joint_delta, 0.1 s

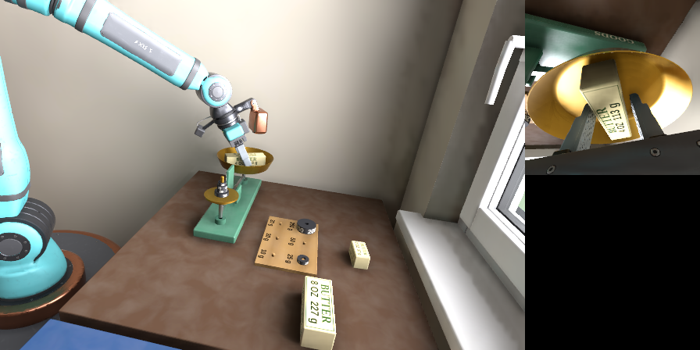R joints -47 -6 124 -3 34 5, 465 433 102, 32 32 -89, -70 71 0, 46. Camera 887 -355 435, -38 84 -39, 89 45 9

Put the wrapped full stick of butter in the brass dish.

R500488483502528498500
